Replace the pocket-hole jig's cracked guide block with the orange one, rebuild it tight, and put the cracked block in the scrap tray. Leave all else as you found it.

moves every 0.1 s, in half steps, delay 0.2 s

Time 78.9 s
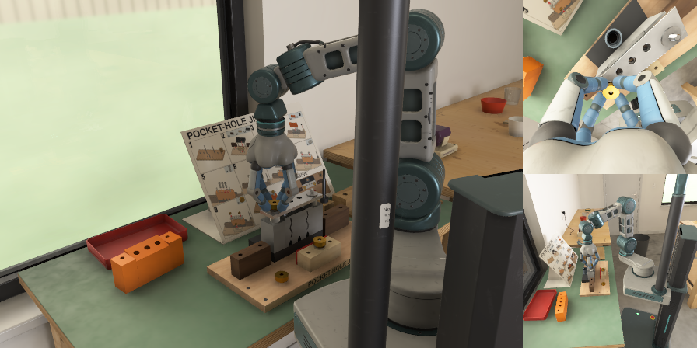C523 R504619500500600501565500424023t500483657i521500657m500525657r479500657e566532471

R496500493498534500500t500496500i503500500m500504500r496500500
R497500496500560500500t500491500i505500500m500507500r493500500
R498500498500588500500t500491499i505500499m500505500r495500500
R498500498500608500500i505500499m500500501
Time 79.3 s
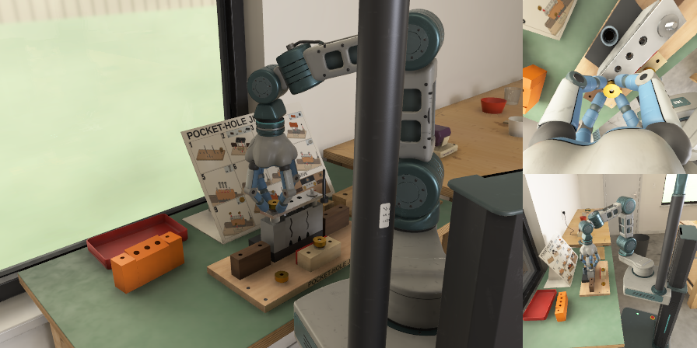C523 R503619500500600500544500410032t500478658i526500658m500528657r476500658e566532471

R500500500500616500500t500498500m500497500
R502500500500618500500i501500500
R502500500500618500500i498500501
R500500502500618500500t500501500i497500500
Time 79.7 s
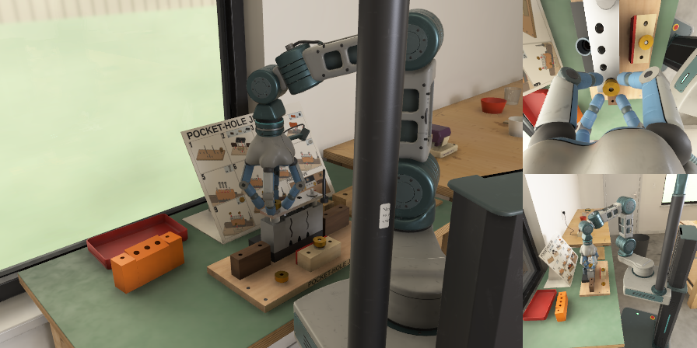C523 R503619499500600500464500407038t500472657i530500657m500528658r473500658e566531471

R498500500500616500500
R500498500500616500500i499500500
R500498500500618500500
R500500500500618500500
